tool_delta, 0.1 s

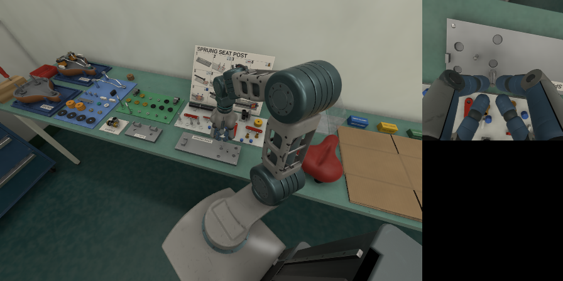R 51 594 487, 0 100 0, -60 0 80, 20, tips 0 -19 158, 19 0 157, 0 20 157, -19 0 158. Camera 1465, 0 79 61, 100 0 0

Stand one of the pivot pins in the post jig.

R500499519500500500501t500500500i499500500m500499500r501500500
